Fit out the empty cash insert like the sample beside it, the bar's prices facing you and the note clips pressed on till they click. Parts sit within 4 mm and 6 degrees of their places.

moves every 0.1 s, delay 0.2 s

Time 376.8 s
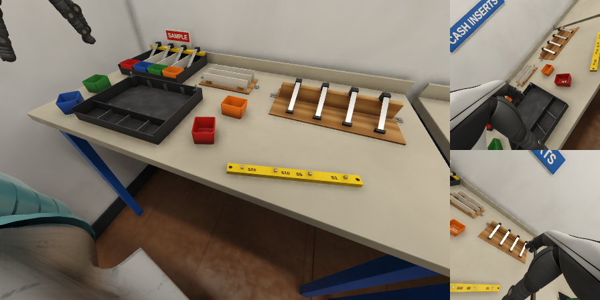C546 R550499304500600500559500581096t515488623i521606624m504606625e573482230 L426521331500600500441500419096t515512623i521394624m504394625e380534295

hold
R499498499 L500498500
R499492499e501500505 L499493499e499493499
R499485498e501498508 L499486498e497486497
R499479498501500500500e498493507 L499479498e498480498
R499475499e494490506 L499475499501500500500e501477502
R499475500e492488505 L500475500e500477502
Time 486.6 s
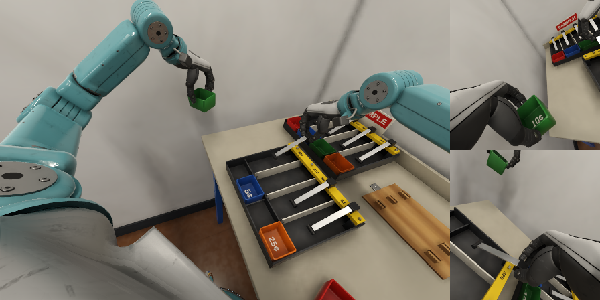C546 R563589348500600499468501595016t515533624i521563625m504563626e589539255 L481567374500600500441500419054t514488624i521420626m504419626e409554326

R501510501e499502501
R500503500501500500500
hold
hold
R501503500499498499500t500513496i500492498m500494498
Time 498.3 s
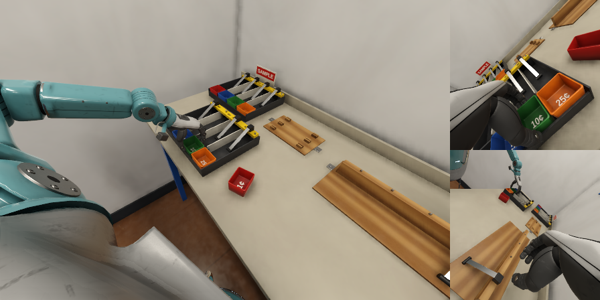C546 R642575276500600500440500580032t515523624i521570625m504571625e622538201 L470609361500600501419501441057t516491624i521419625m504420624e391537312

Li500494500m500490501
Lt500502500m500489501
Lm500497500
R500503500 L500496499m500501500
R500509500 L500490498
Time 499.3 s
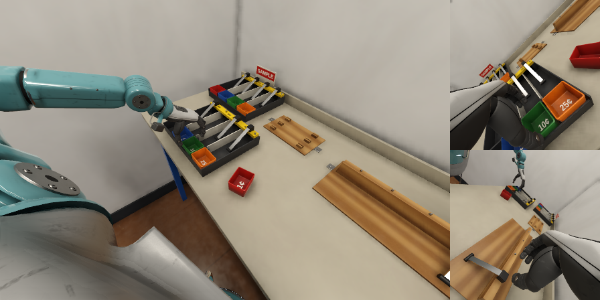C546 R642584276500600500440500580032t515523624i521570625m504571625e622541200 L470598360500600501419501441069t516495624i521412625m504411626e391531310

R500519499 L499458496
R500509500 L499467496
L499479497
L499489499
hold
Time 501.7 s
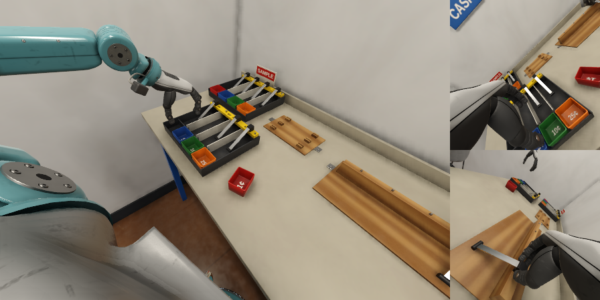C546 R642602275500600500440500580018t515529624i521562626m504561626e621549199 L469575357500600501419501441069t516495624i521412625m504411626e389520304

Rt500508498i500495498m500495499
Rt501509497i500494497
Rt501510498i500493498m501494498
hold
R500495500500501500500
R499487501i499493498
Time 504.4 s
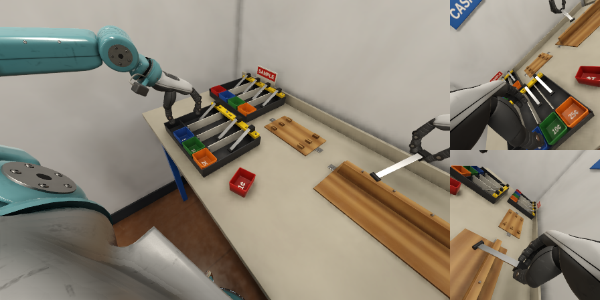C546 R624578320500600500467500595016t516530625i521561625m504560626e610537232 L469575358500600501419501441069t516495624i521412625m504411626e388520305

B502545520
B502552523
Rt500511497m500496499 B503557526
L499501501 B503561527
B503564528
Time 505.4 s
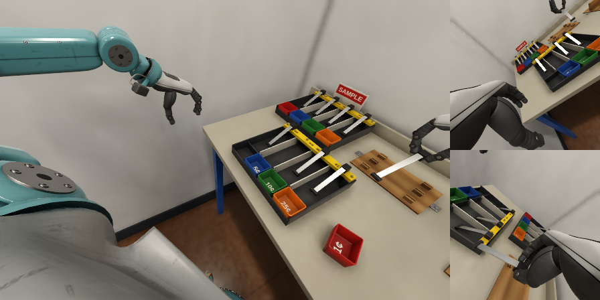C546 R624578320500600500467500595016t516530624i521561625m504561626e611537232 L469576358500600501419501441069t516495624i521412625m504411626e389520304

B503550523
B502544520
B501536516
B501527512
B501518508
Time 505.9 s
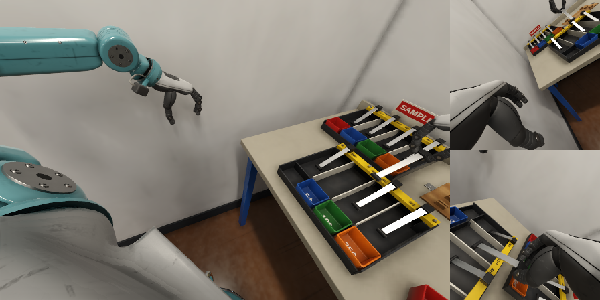C547 R624578320500600500467500595016t516530624i521561625m504561626e611537231 L469576358500600501419501441069t516495624i521412625m504411626e389520304

B501508504
hold
hold
hold
hold
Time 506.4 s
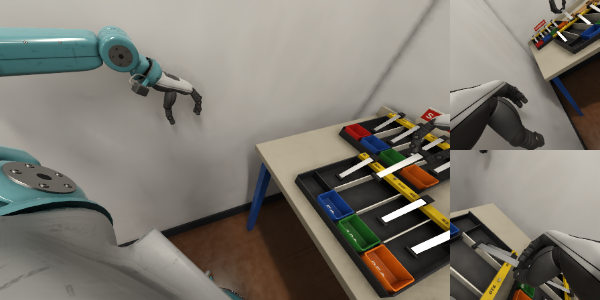C546 R624578320500600500467500595016t516530624i521561625m504561626e611537232 L469576358500600501419501441069t516495624i521412625m504411626e389520304

hold
hold
R500508500
R499518500499499500500i500495499m500495498
R499531500499497499500
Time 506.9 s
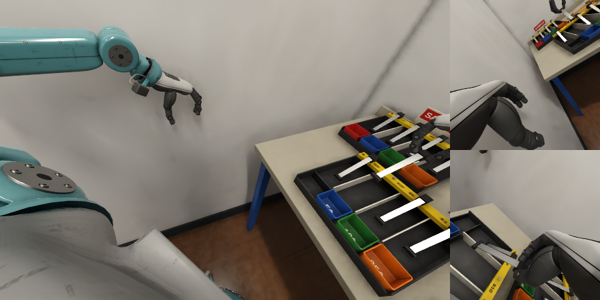C546 R624578320500600500467500595016t516530624i521561625m504561626e611537232 L469576358500600501419501441069t516495624i521412625m504411626e389520304

R499539500499496499500
R499535500498497499500
R500524500
R500512500
hold
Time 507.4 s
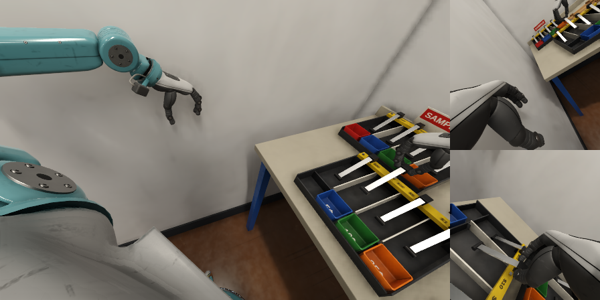C546 R623594320501600498463503593016t516530624i521561626m504560626e610545233 L469576358500600501419501441069t516495624i521412625m504411626e389520304

hold
hold
R500503500t500517494i499490496m500493497
R501506500500499501500t501525491i499485494m500490496
R501507500499499502500t502525490i499484494
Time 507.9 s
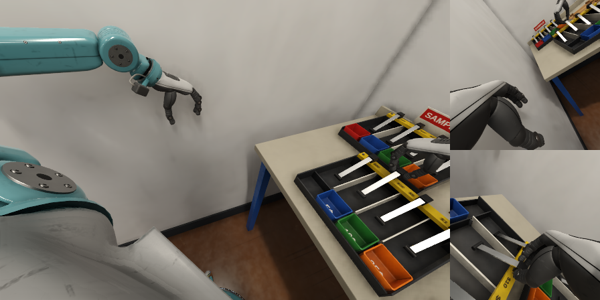C546 R623597320502600497463503593016t516530624i521561626m504560626e609546234 L469576358500600501419501441069t516495624i521412625m504411626e389520304

R500507500t502526490i499484494m501489495
R499507500
R500507500
R500506500
R500504500
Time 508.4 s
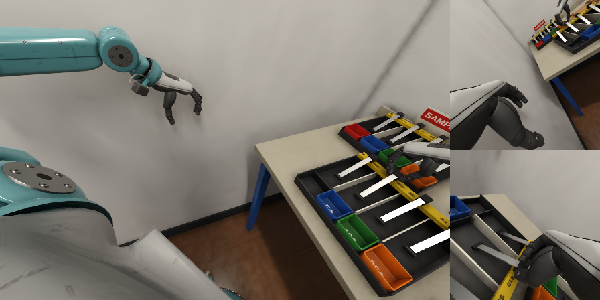C546 R623601320500600496462503593014t515531624i520561625m504560626e608548235 L469576358500600501419501441069t516495624i521412625m504411626e389520304

hold
hold
R500506500
R500510500
R500515500
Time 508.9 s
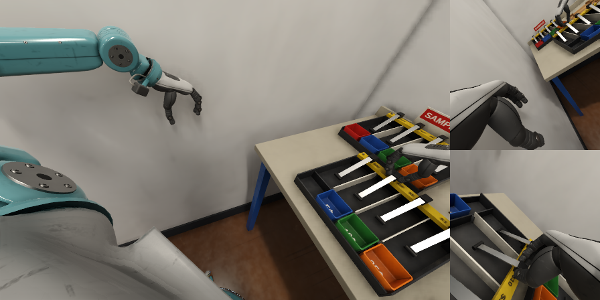C546 R624602320500600497462503593014t515531624i520561625m504560626e608549235 L469576358500600501419501441069t516495624i521412625m504411626e389520305

R500519500
R500520499i500484494
R500520499
R500518498
R500514498
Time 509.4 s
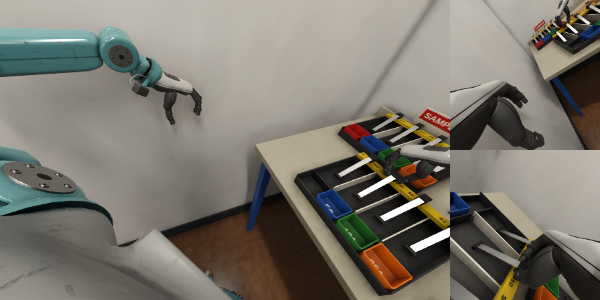C546 R624603321500600498463502593014t515529624i521558624m504558624e608550236 L469576358500600501419501441069t516495624i521412625m504411626e389521305

R500507498
R500500498
R500496498e502494498
R500493499e501494499
Re501495500
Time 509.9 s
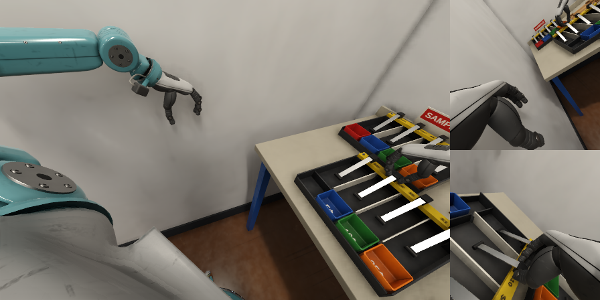C546 R623602320500600497462503593014t516529624i521559625m504558625e608549235 L469576358500600501419501441069t516495624i521412625m504411626e389520304

hold
hold
R500498499
hold
hold
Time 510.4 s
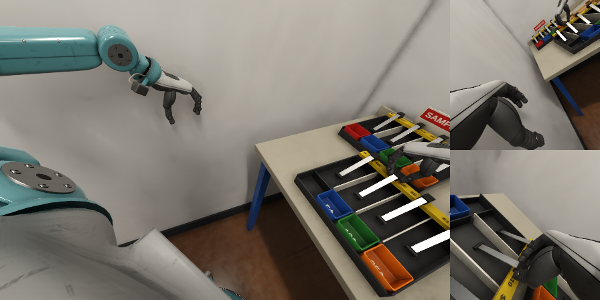C546 R623600320500600497462503593014t516530624i521559625m504558625e608547235 L469575358500600501419501441069t516495624i521412625m504411626e389520304

R500500500
R500501500t501517495i499490497m500494498
R500502500t500503500i500498500m500499500
R500503499t500499500i500501500m500501500
R500503499t500499500i500501500m500502500
R500503499t500499499i500502499m500502499
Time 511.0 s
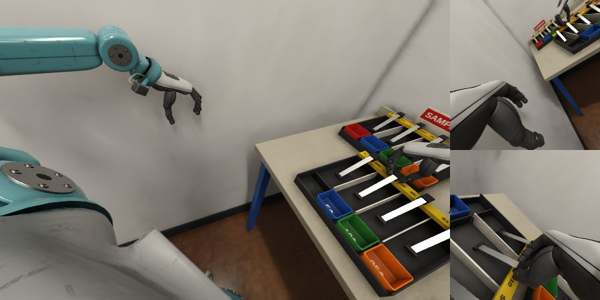C546 R623601320500600497462503593017t516528625i521560626m504559625e608548235 L469575358500600501419501441069t516495624i521412625m504411626e389520304

R500502500t500498499i500502499m500502499
Rt500494500i500507500m500509500
Rt500496500i500507500
Rt500498500m500506500
R499496499i500502500m500501500
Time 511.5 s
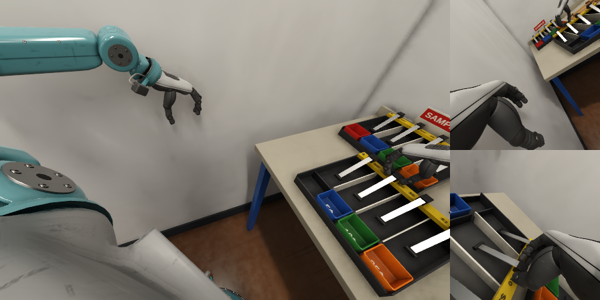C546 R623602320500600496462503593027t516524624i521566625m504566625e608548235 L469575358500600501419501441069t516495624i521412625m504411626e389520304

R499486496500499500500t499501500
R499480489
R496483477501497500500
R495490465501496500500t500495500i500505500m500505500
R493496455500495501500t500490500i500511500m500511500
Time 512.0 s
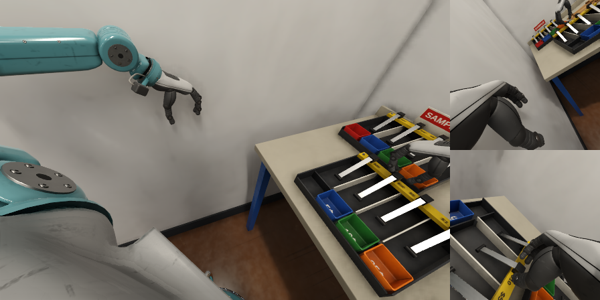C546 R623596317500600497461503592031t515524624i521569625m504569625e611546232 L469575358500600501419501441069t516495624i521412625m504411626e389520304

R492499450500495501500t500485500i500515500m500516500e518498448
R492500448500494500500t500484500i500516500m500516500e514497447
R491500448500494501500e509500448
R491502449500494501500e505500450
R492501449500494501500
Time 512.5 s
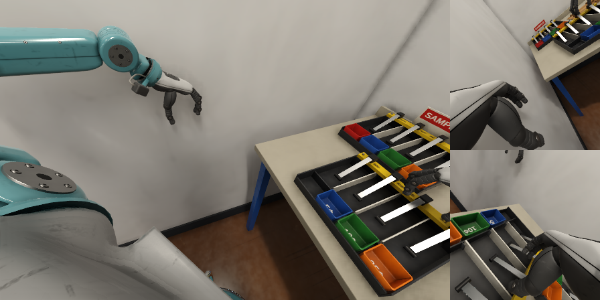C546 R619594292501600498453502588065t515508625i522587625m504587625e621545206 L469576358500600501419501441069t516495624i521412625m504411626e389520305

R492500448500494501500
R492500448500494501500
R492501449500494501500
R492501449500494501500
R492500449500494500500
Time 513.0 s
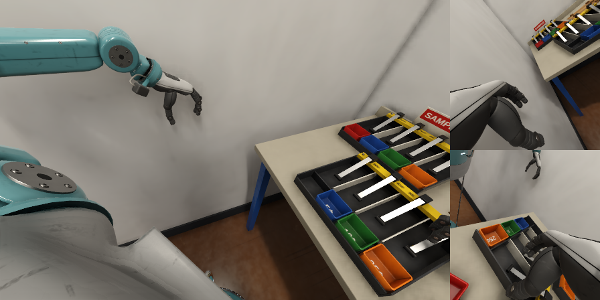C546 R614595265501600499443501583071t515504624i522590625m504590625e621545179 L469576358500600501419501441069t516495624i521412625m504411626e389521305

R492503451500495500500
R493509458500495501500
R495515469500496501500
R497520482
R499519492
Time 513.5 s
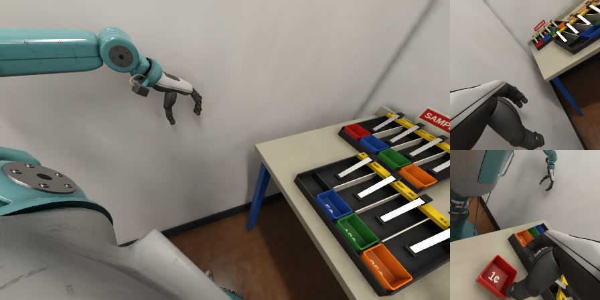C546 R610597240500600500436500577071t515504624i522590625m504590625e613541156 L469576358500600501419501441069t516495624i521412625m504411626e389521305

R500510498
hold
R500500500
hold
R500501500
R500504500
R500508500
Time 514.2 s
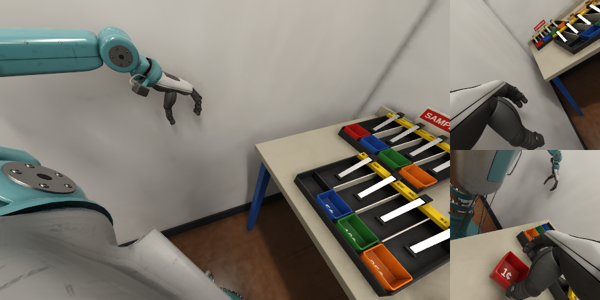C546 R609603236500600500435500576071t515504624i522590625m504590625e611541153 L469576358500600501419501441069t516495624i521412625m504411626e389521305

R500513500
R500516501t500505500i500495500m500495500
R500515501i500494500
R500510500t500505500i500494500m500495500
R500505499t500505500i500494500m500495500
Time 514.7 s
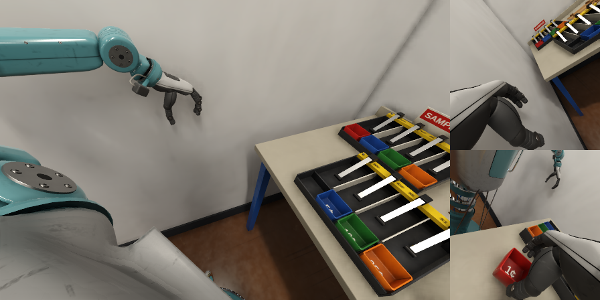C546 R609609237500600500435500576067t515506624i522588625m504587625e612542154 L469576358500600501419501441069t516495624i521412625m504411626e389521305

Rt500504500i500495500m500495500
Rt500504500i500495500m500495500
Rt500499500i499500500m500499500
Rt500504500i499498500
Rt501509500i500496500m500499500
Rt501512499i500493499m500497499
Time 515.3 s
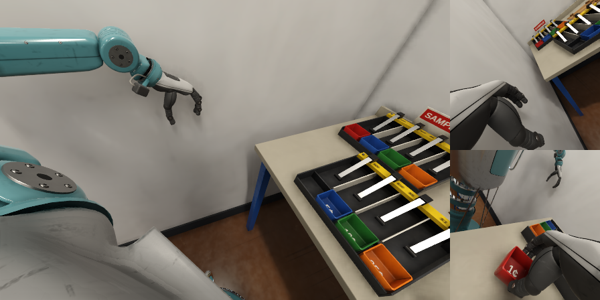C546 R609611236500600500435500576057t515509624i521581625m504581625e612542154 L469576358500600501419501441069t516495624i521412625m504411626e389521305

hold
Rt500511499i500492499m500495499
hold
R500498501
R500492501m500496500
R499483503500501500500
R496471508500505500500
R492464515500510500500
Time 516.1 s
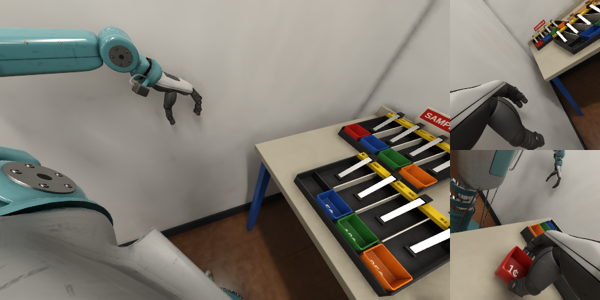C546 R609610237500600500435500576054t515512624i521580625m504581625e612542154 L469576358500600501419501441069t516495624i521412625m504411626e389521305

R488466522500515500500
R486475527500518500500
R486487528501519500500
R486495528501519501500
R486498528500519501500
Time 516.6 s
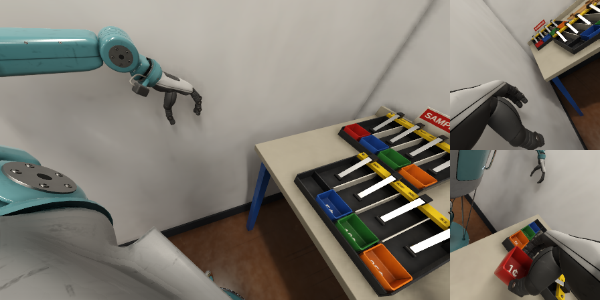C546 R605594246501600500452501588054t515512624i521580625m504581625e613541155 L469576358500600501419501441069t516495624i521412625m504411626e389521305

R485500528500519500500e511502524
R485500528500519500500e511501527
R486499529500519500500e511505530
R486500529500519501500
R485500528501520500500
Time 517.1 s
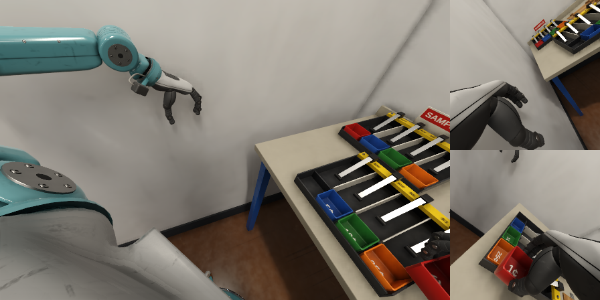C546 R597592261501600500485501599054t515512624i521580625m504581625e618542167 L469575357500600501419501441069t516495624i521412625m504411626e389520304

R486500528501520500500
R486499529501519500500
R486500529500519500500
R485500528500519500500
R485500528501519500500
